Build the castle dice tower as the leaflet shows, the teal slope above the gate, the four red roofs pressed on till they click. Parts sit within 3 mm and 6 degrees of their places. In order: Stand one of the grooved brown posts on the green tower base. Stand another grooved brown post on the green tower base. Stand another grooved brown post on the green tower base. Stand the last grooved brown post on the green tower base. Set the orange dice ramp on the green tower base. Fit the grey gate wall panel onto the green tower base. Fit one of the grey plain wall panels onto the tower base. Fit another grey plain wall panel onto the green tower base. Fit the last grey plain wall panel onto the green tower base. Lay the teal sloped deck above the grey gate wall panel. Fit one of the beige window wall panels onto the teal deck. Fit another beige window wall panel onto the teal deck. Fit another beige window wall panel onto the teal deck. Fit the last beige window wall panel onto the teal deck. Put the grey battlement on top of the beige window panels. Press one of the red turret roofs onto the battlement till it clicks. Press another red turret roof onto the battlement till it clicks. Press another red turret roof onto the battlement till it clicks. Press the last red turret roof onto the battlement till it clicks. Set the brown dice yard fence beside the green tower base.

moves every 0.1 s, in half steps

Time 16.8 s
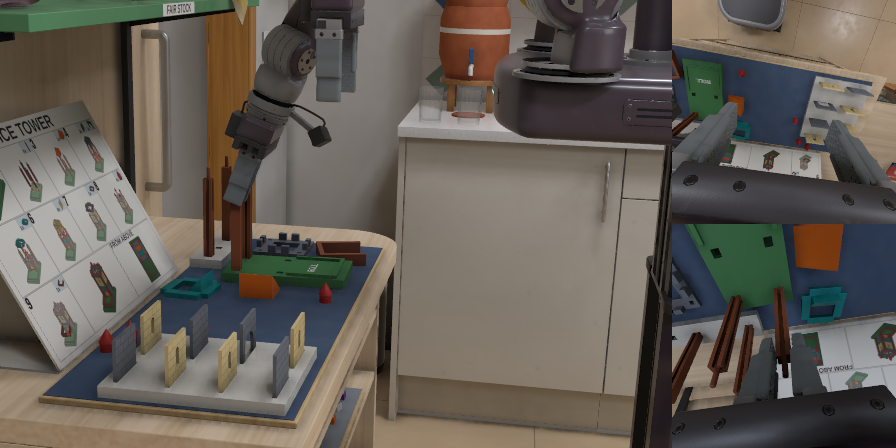C514 R460580608465594505486501401031e523474622 L498535554501600500482500402094e544425554

hold
hold
hold
hold
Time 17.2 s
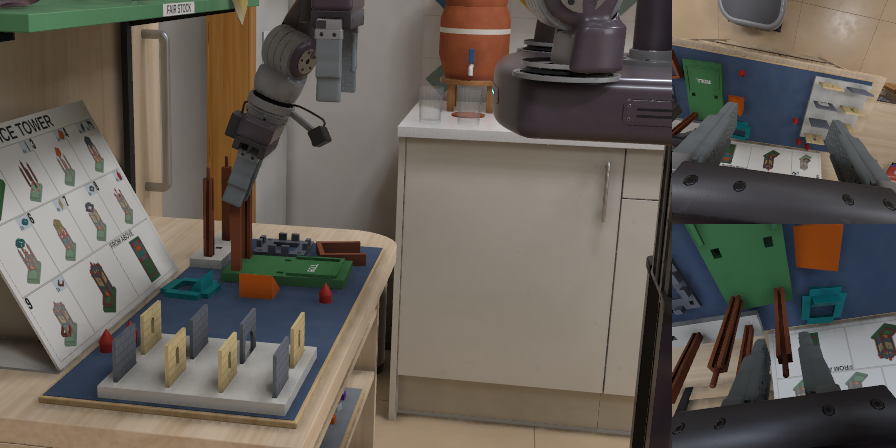C514 R460580608465594505486501401032e523474622 L498535554501600500482500402094e544425554

hold
R508484502
R513470502
R514454501
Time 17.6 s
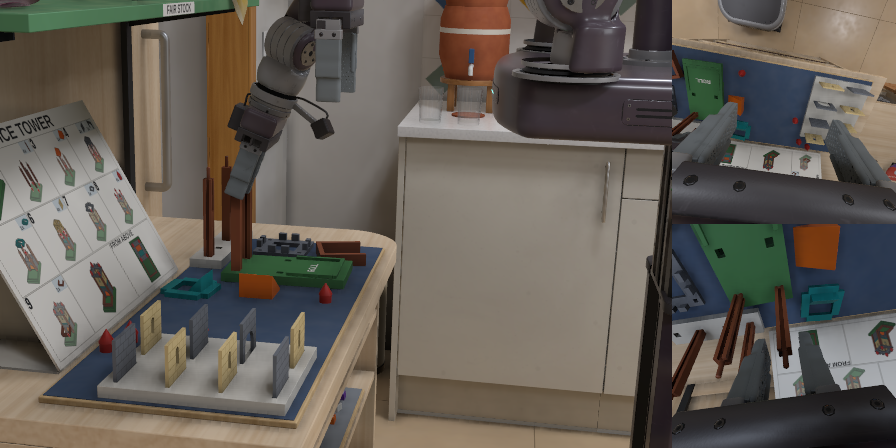C514 R461577608465593505486501401032e524472622 L498536554501600500482500402094e544425554

R512446505
R500452516500502500500
R485468534500504500508
R472482556499504498500
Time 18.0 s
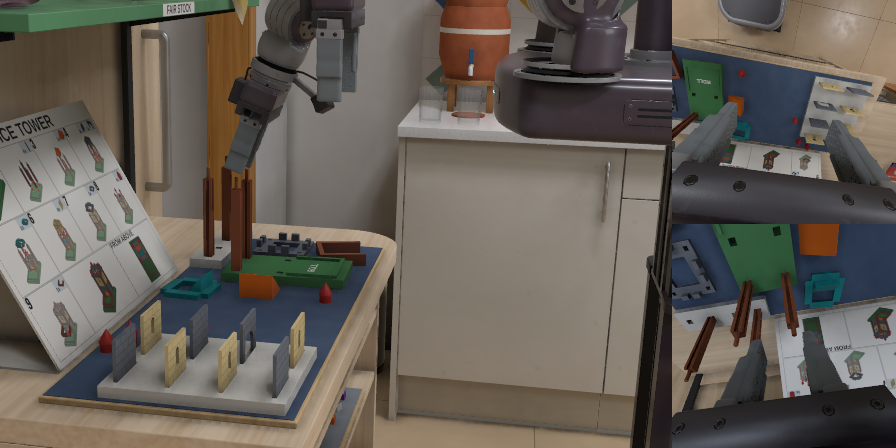C514 R460568612465593506485500401040e526465624 L498535554501600500482500402094e543425554

R465490571499504498500
R464496570500504500500
R468504556
R476514535501502502500
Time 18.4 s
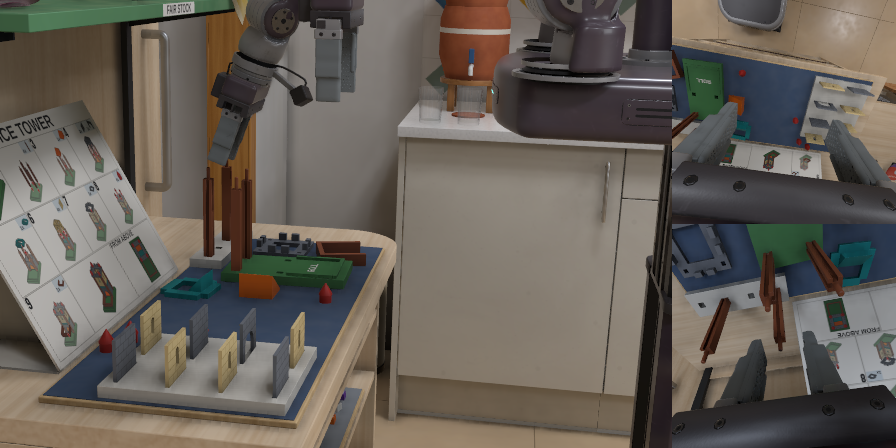C514 R452568625466594506483500401040e522466632 L498535554501600500482500402094e544425554

R483518519
R492514507
hold
hold
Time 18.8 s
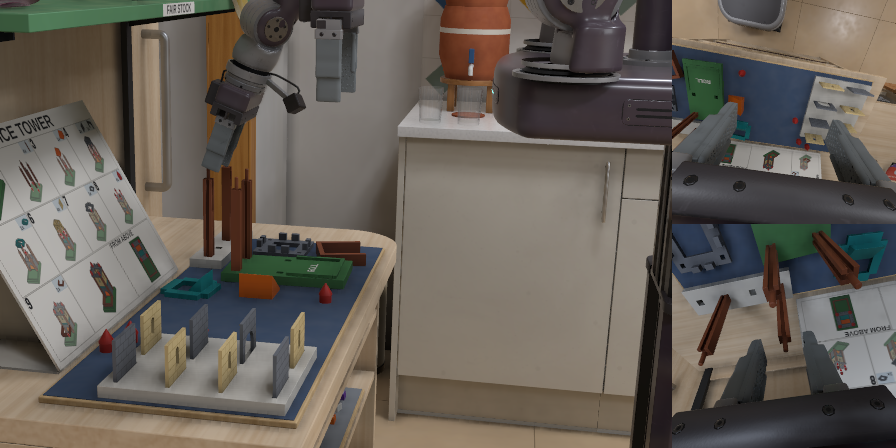C514 R450571626466594507482500402040e520469633 L498536554501600500482500402094e544425554

hold
R500508500
R494522501
R490534503
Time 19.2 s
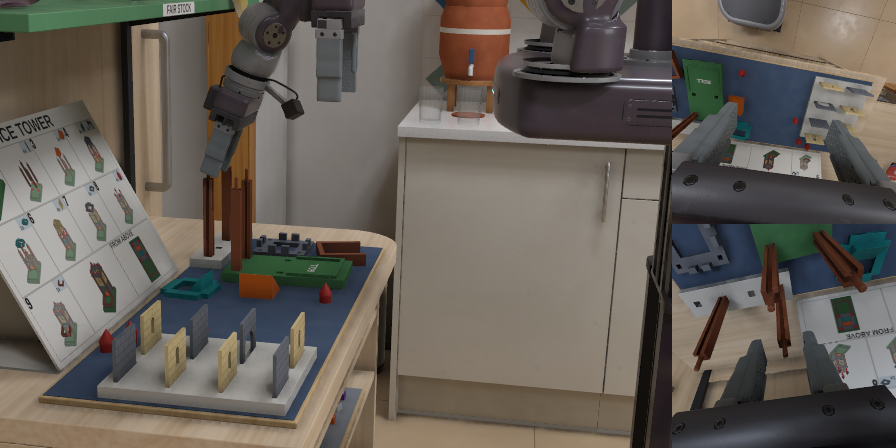C514 R449574626465594507482501402040e519471633 L498535554501600500482500402094e544425554

R489538504
R489532504500500500500
R492522502
hold
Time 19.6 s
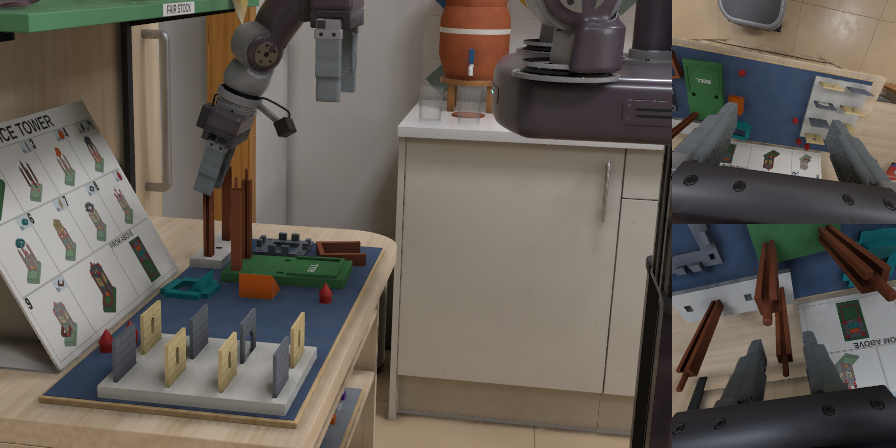C514 R447581627466594507482501402040e516477633 L498536554501600500482500402094e544425554

hold
R503498501
R503500501500500500460
hold
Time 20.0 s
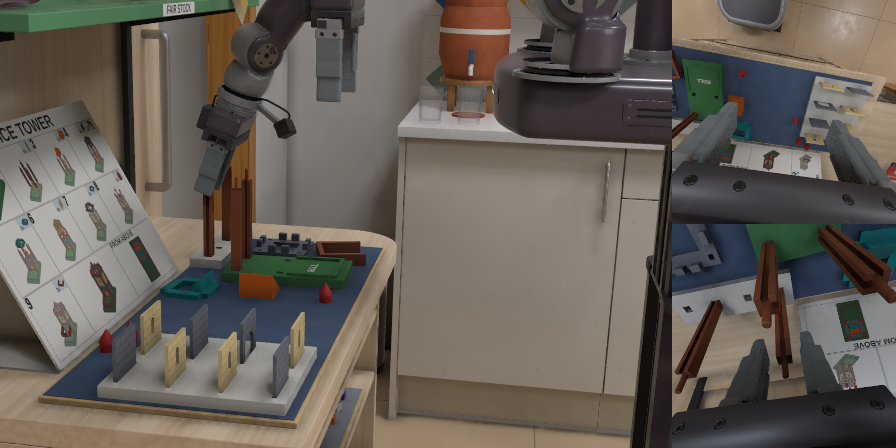C514 R447581627466594507482501402019e516478633 L498535554501600500482500402094e544425554

R501498502
hold
hold
hold
R503480501
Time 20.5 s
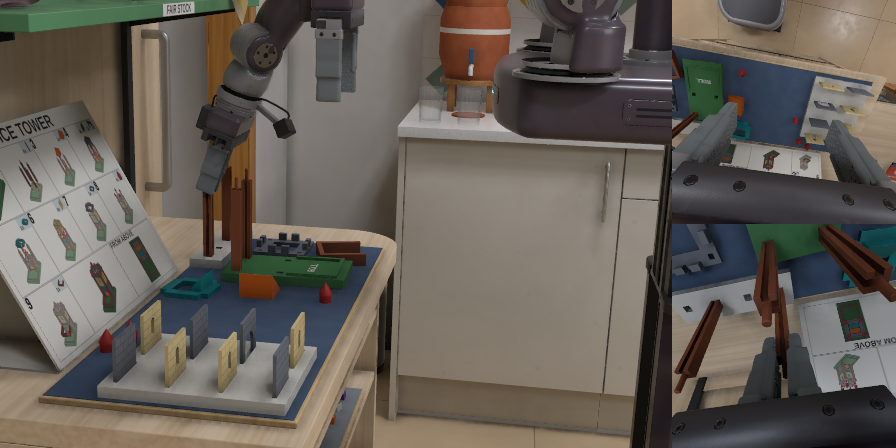C514 R447581627466594507482501402013e516478633 L498535554501600500482500402094e544425554

R505460501498502501500
R515452510500508500500
R530456520500514500500
R549454532500524500500
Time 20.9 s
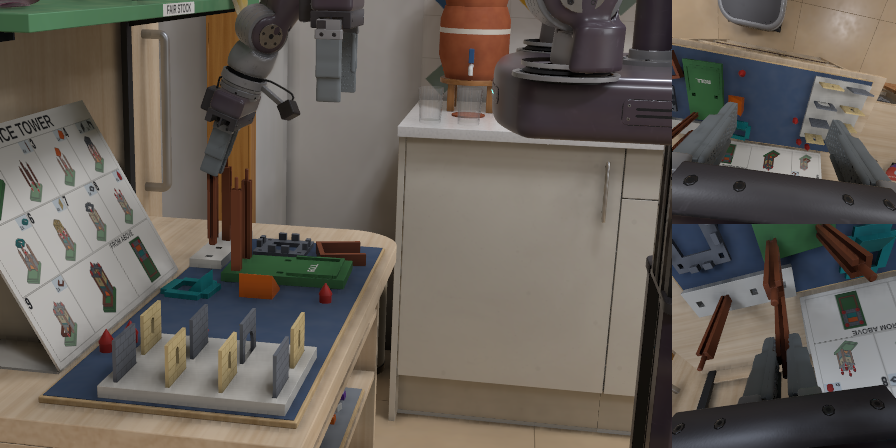C514 R450573629466594508477500403013e519470634 L498536554501600500482500402094e544425554

R562450538500532500500
R564448530501538497500
R560446516501540497500
R551446500501542497500
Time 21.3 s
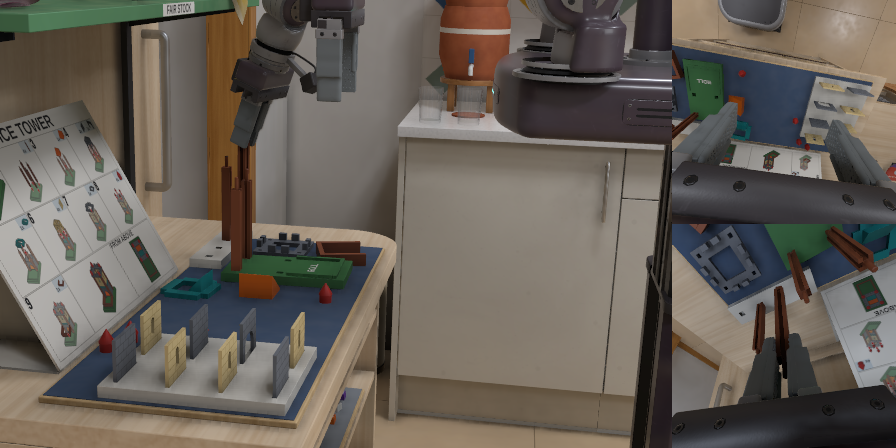C514 R460563634468594515457500410013e528459635 L498535554501600500482500402094e544425554

R547448489500542500500
R542450480500542500500
R539450475499540498500
R537452472499540498500
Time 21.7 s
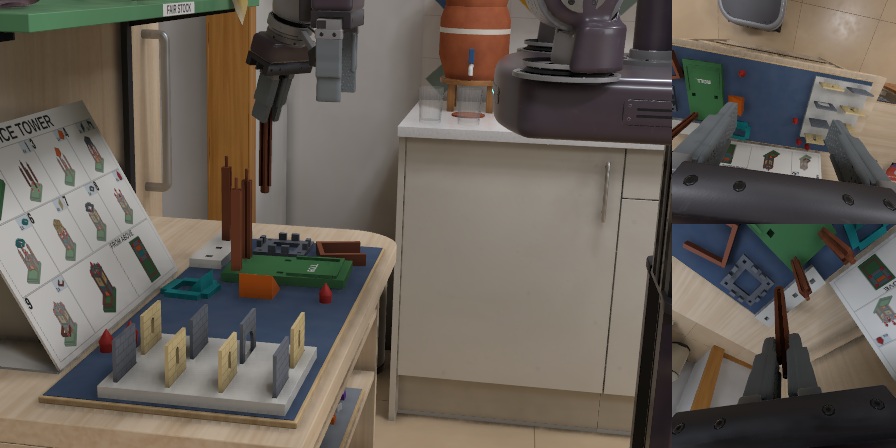C514 R470552631475594524430499429013e535452632 L498535554501600500482500402094e543425554

R536454470500540500500
R532466472502542499500
R530480476501542497500
R526498480499542498500
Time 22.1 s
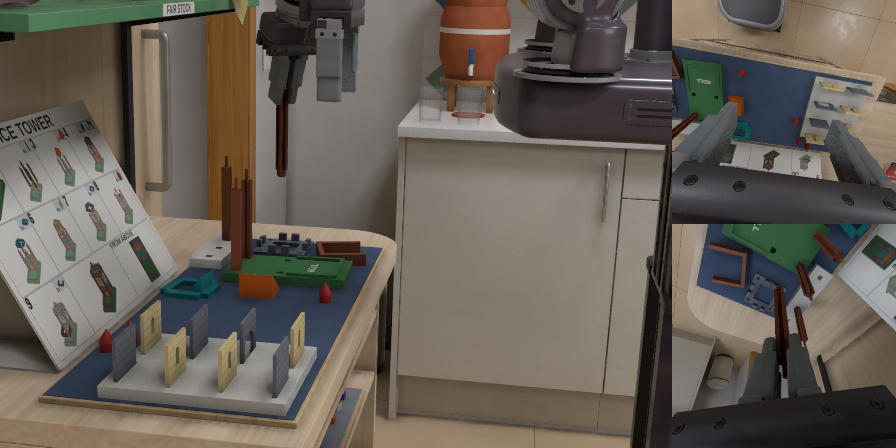C514 R476545626482594530414500449013e538450628 L498535554501600500482500402094e543425554

R520514483498540501500
R515538489500540500500
R510556494500540500500
R506574499498540501500
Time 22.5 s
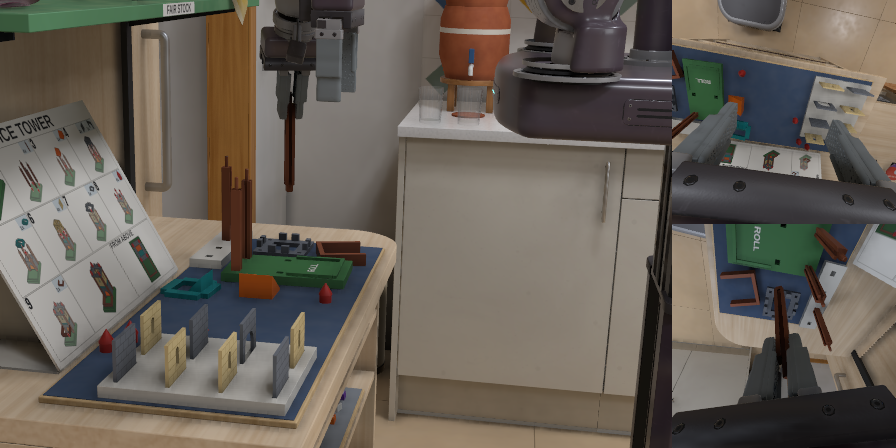C514 R480552622493594534402500480013e534456624 L498535554501600500482500402094e543425554

R503584501498540501500
R502586503500538500500
R502580503499534503500
R501566502499524503500
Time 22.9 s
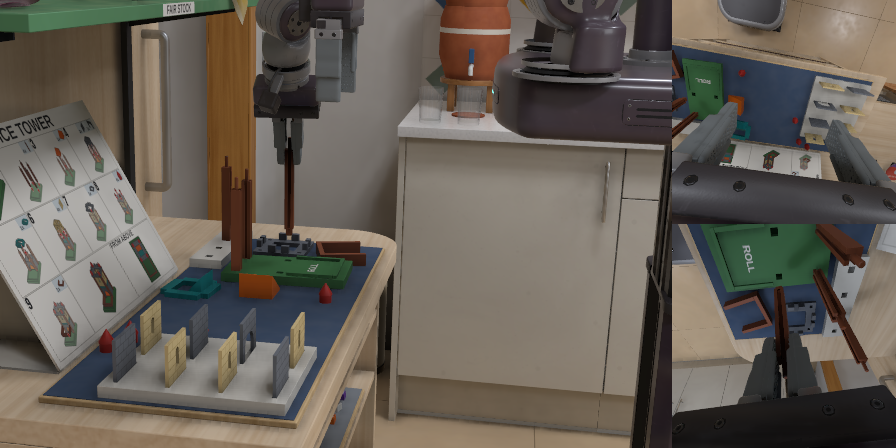C514 R479570622502594534400500508013e526469622 L498536554501600500482500402094e544425554

R501548502498514501500
R503524501
R504508502
hold
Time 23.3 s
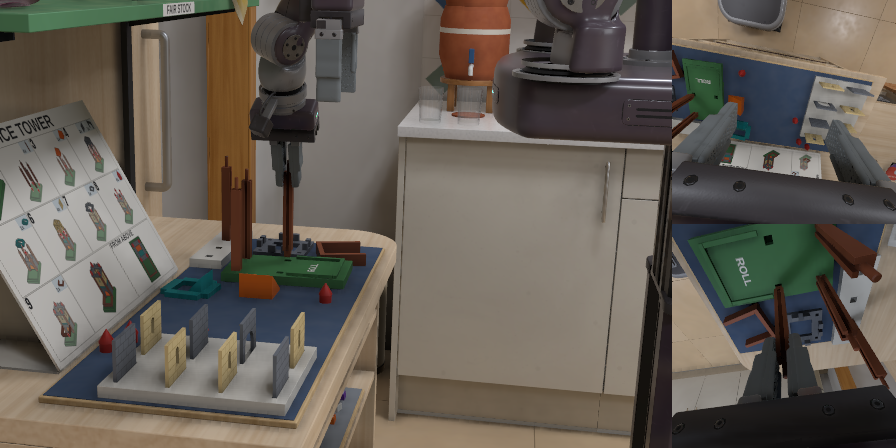C514 R479576622504594534401500514013e524474622 L498535554501600500482500402094e544425554

hold
hold
R501500502
R501504502503500501500
R503508501
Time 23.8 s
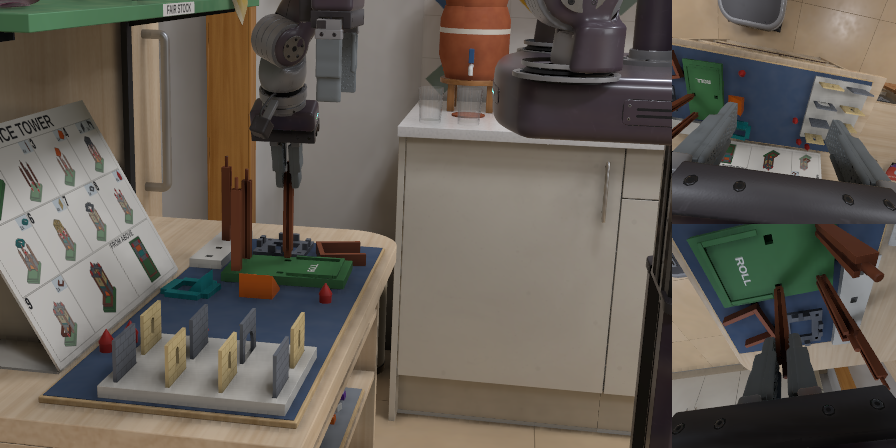C514 R479577623504594534401499514013e523475621 L498535554501600500482500402094e544425554

R503508501
R503508501
R503508501
R502510503
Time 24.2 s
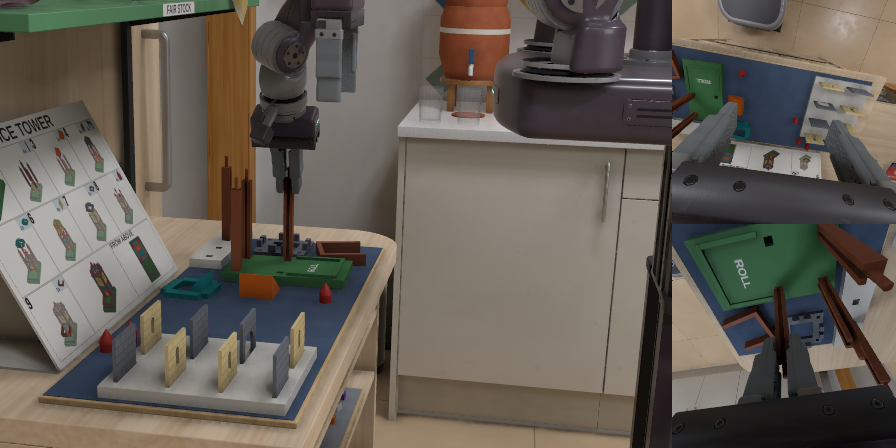C514 R479579622504594534401499514013e523476621 L498535554501600500482500402094e544425554

R502508503
hold
R503500501
hold
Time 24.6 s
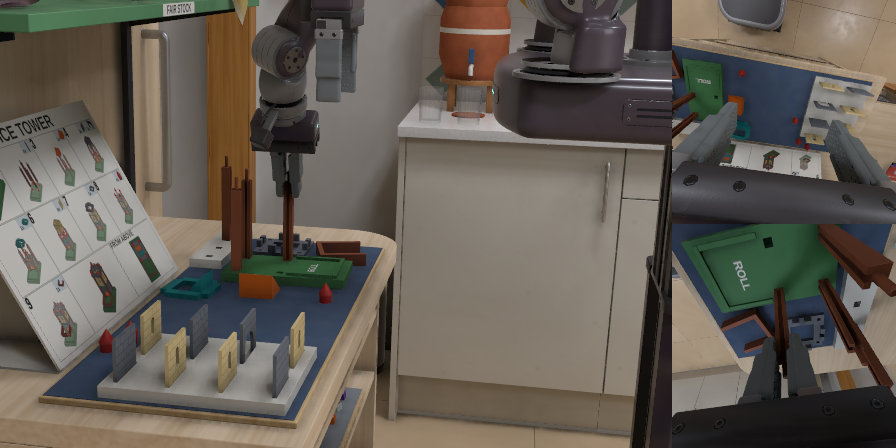C514 R479580622504594534401499514013e523477621 L498536554501600500482500402094e544425554

hold
R502498503500500500519
hold
hold
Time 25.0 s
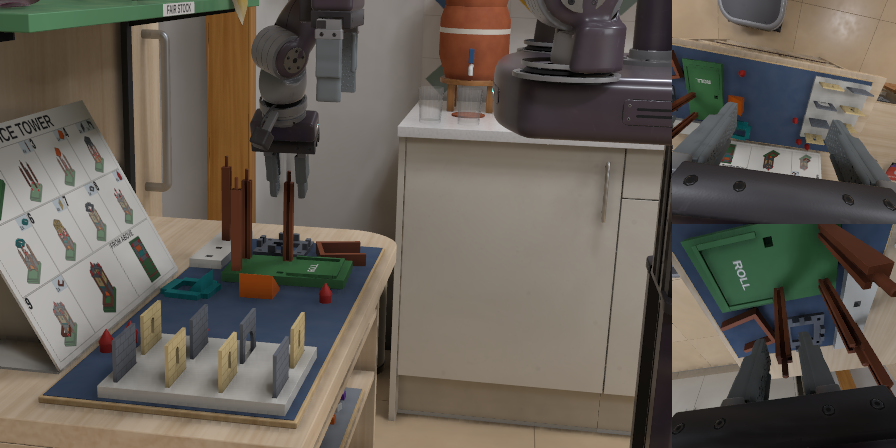C514 R479581623504594535401499514032e523477621 L498535554501600500482500402094e544425554

hold
hold
hold
hold
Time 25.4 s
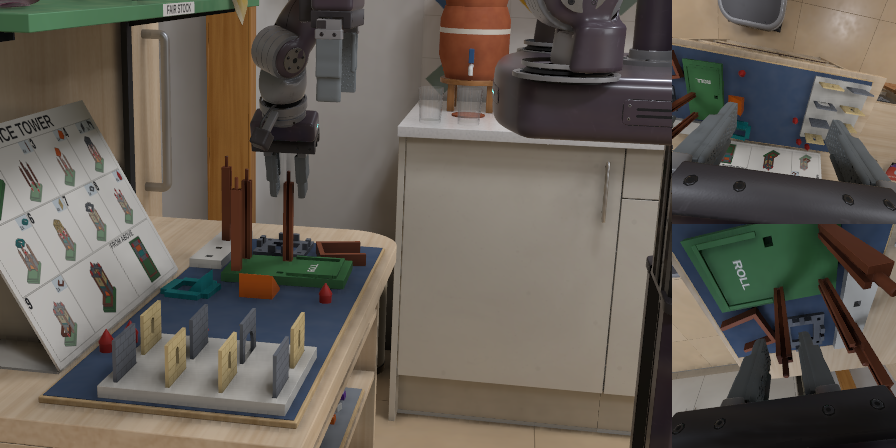C514 R479581623504594535401499514032e523477621 L498535554501600500482500402094e544425554

hold
hold
R501482495
R500464488
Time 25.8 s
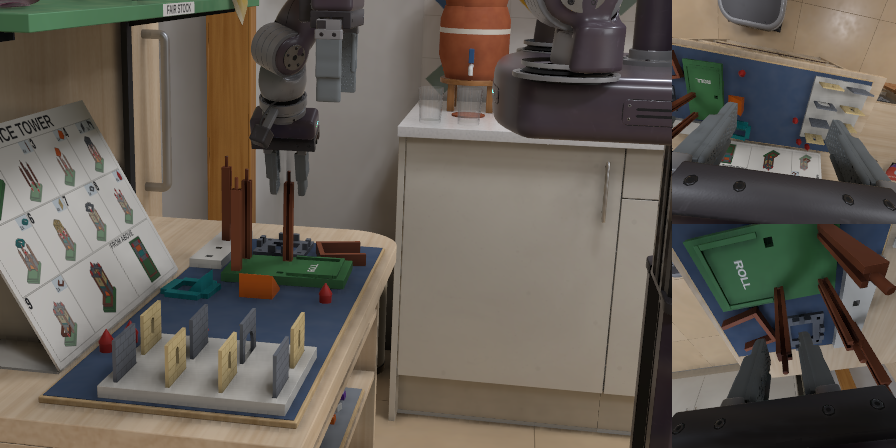C514 R479579622504594535401499514032e523477621 L498536554501600500482500402094e544425554

R501452486500496500500
R500452488500490500500e506462494 Le498502501
R501464497500484500500e502462496 Le500502500
R498476508500478500508
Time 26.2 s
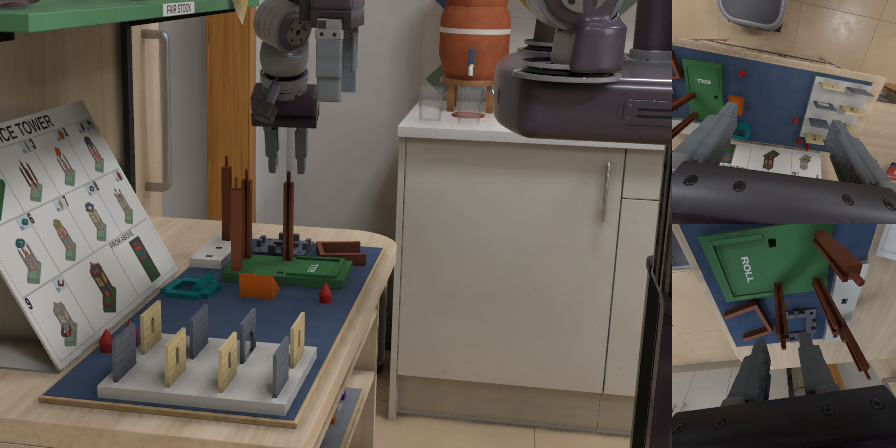C514 R479570620501594535400499505032e524469620 L498535554501600500482500402094e544425554

R496486521500470500500
R494490529500464500500
R492494535500462500500
R492496537500462500500
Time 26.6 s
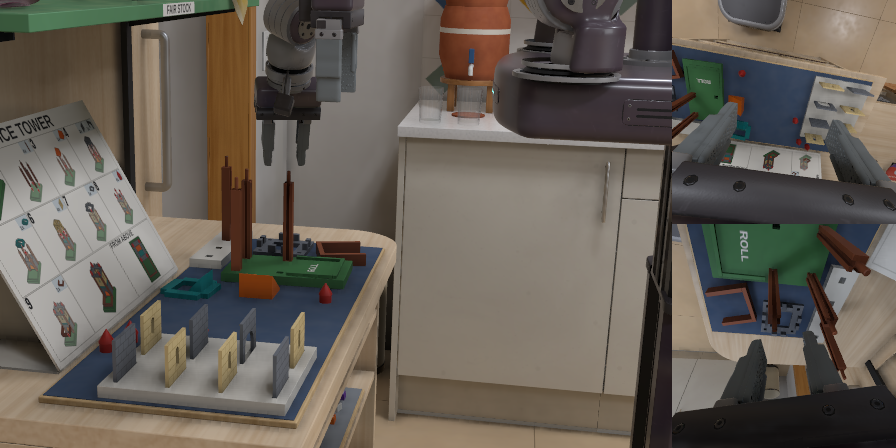C514 R477568626492594534402499480040e526465623 L498535554501600500482500402094e544425554

R493498539500462500500
R492498537500462500500
R491498536500462500500
R489498537500462500500
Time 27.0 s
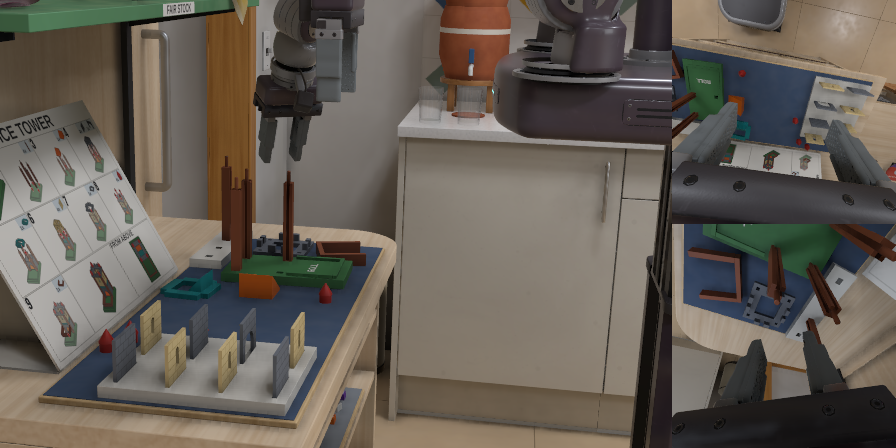C514 R474569633483594531412500453040e527462628 L498535554501600500482500402094e544425554

R485496534500460500500
R485498534500462500500
R483498531500462500500
R479498528501462502500
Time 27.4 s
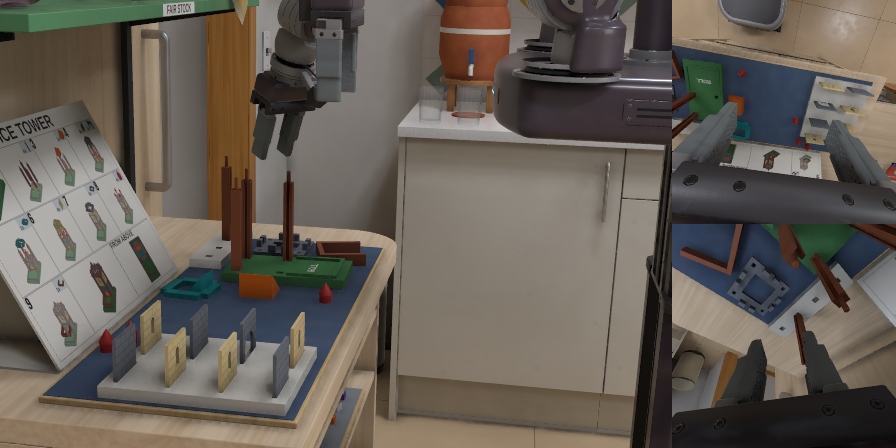C514 R471568640476594525428500430040e527460634 L498535554501600500482500402094e544425554

R477496527501462502500
R476496526500462500500
R472496523500462500500
R471498522500462500500
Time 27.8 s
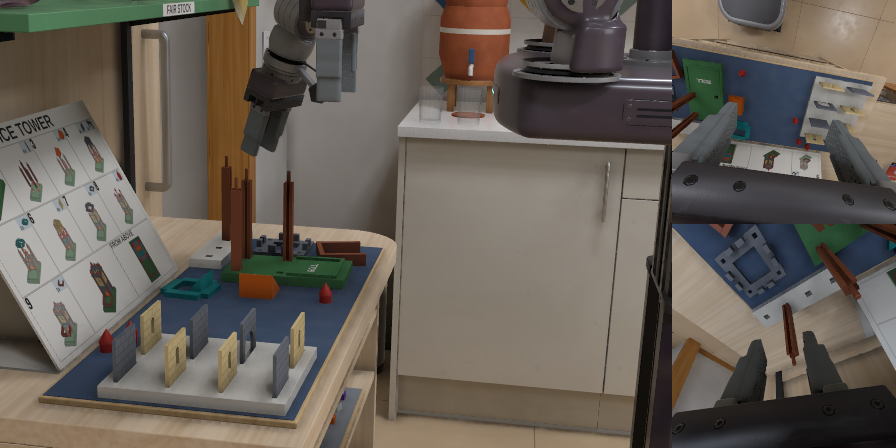C514 R465568645471594519447500415040e525459639 L498535554501600500482500402094e544425554

R471498522500462500500
R468498521501462502500
R470500520501464502500
R472504519501468502500
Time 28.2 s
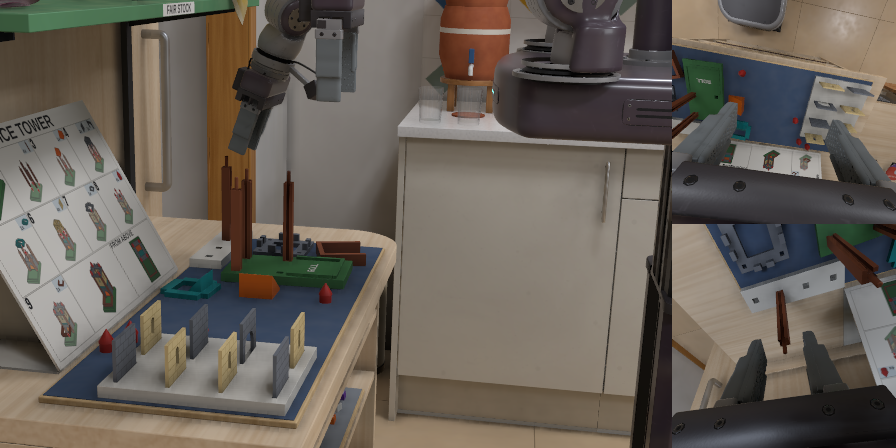C514 R459568649467594510472501404040e521460644 L498535554501600500482500402094e544425554

R478510513500478500500
R484514509500486500500
R493510504
hold
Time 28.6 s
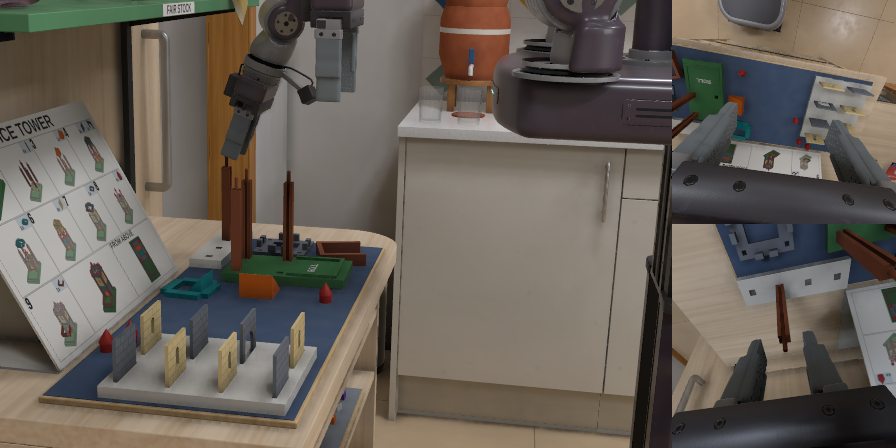C514 R455571651466594506483501401040e518462647 L498535554501600500482500402094e544425554

hold
hold
R498510501
R492522502
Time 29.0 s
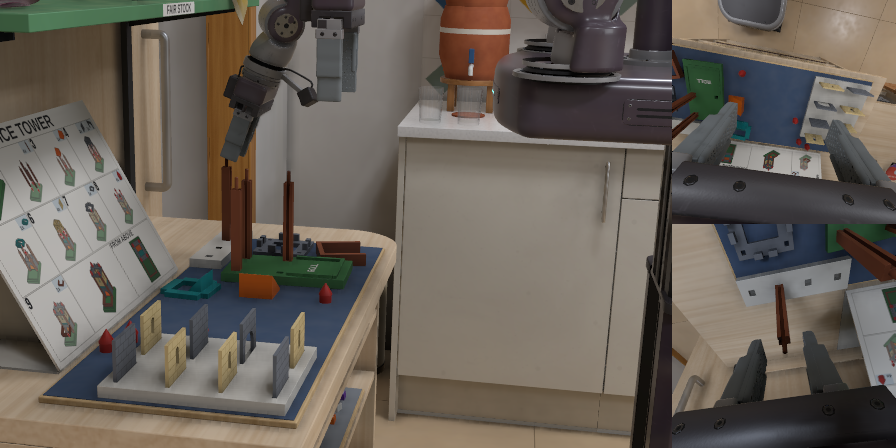C514 R455573651466594507483501401040e517463647 L498535554501600500482500402094e544425554

R489534504
R489538504
R490532503
R494522501
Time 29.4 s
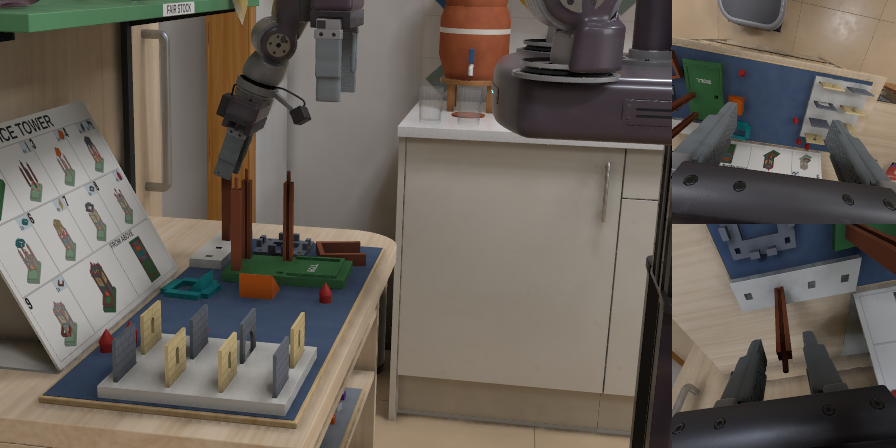C514 R452580652466594506483501401040e514470647 L498535554501600500482500402094e544425554

R498510501
hold
hold
R503498501500500500460
hold
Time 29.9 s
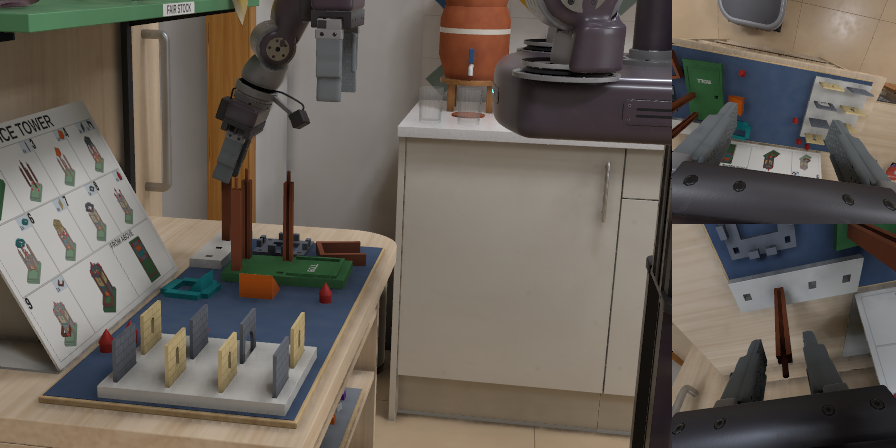C514 R451581652466594507483501401035e514471647 L498535554501600500482500402094e544425554

hold
hold
hold
hold
R502482499
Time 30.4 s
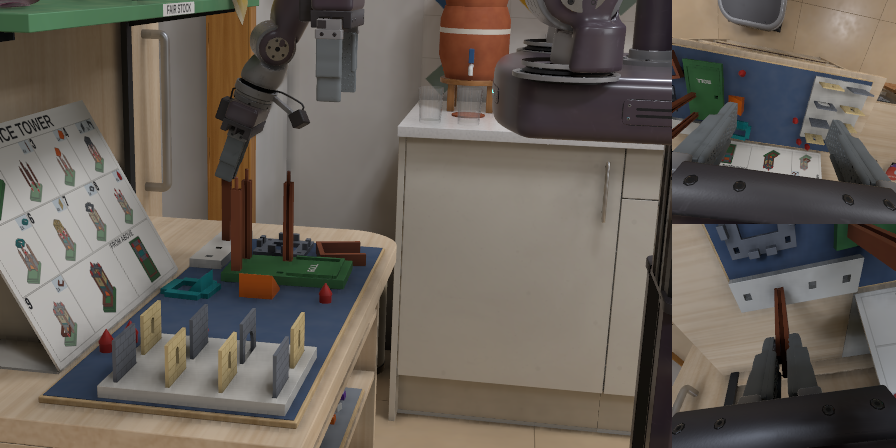C514 R452581652466594507483501401013e514471647 L498535554501600500482500402094e544425554

R504466500
R511462498500494500500
R519470496498488501500
R532480491498478501500
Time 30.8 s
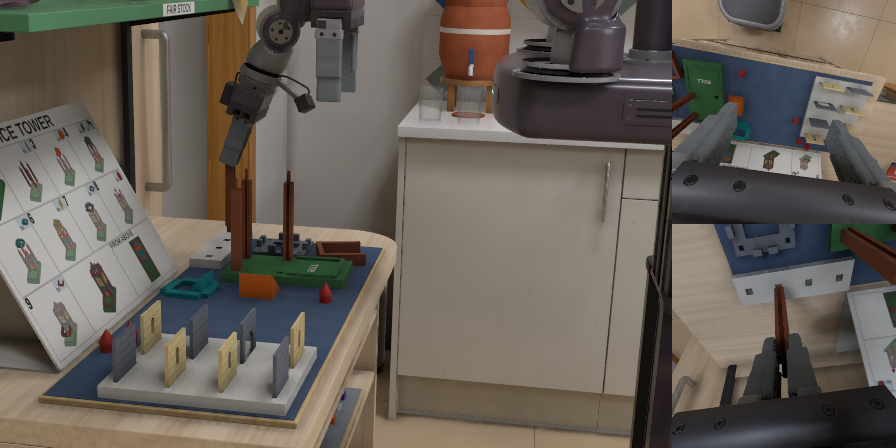C514 R454574651465594504489500401013e516465648 L498535554501600500482500402094e544425554

R544488488500470500500
R551490489502464499500
R554490489502462499500
R551490484500460500500
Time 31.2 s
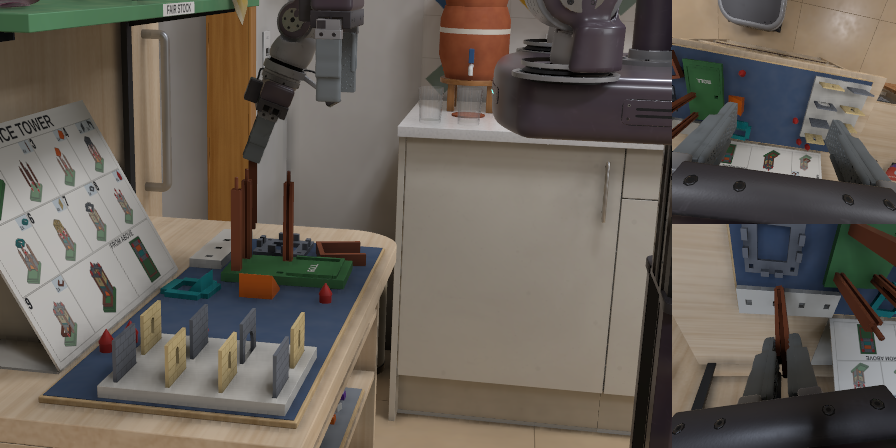C514 R464572648465594496514501401013e521460649 L498536554501600500482500402094e544425554

R545492478500458500500
R538494473499460498500
R530496468499460498500
R520496463499460498500
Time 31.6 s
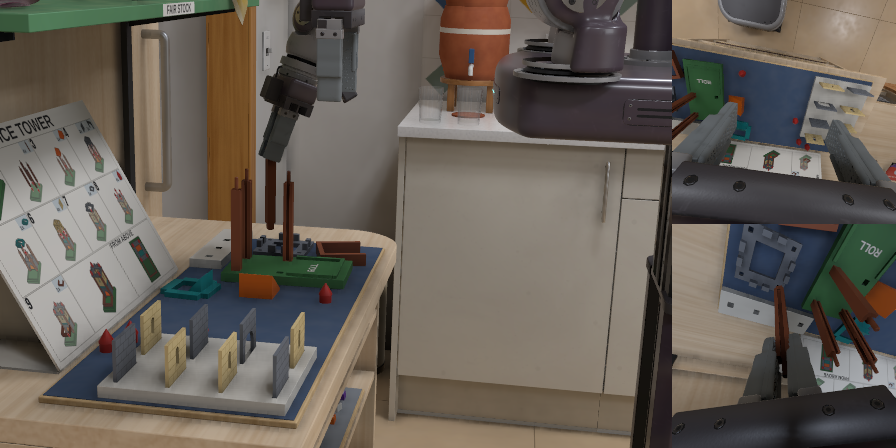C514 R470571643468594487539501408013e529461649 L499535554501600500482500402094e544425554

R514496457500460500500
R507496452500460500500
R503496450500462500500
R499498447499462498500
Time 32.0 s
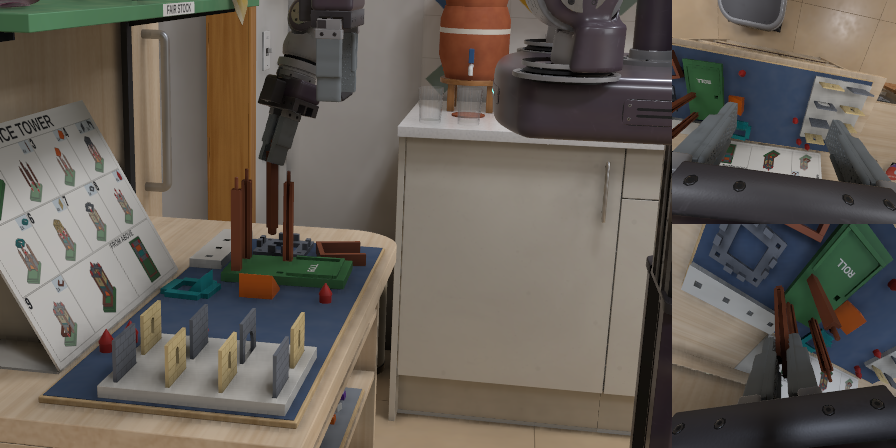C514 R472571632474594478566501425013e530462646 L498535554501600500482500402094e544425554

R496498445498460501500
R498498445498460501500
R499496447498460501500
R504496447500462500500
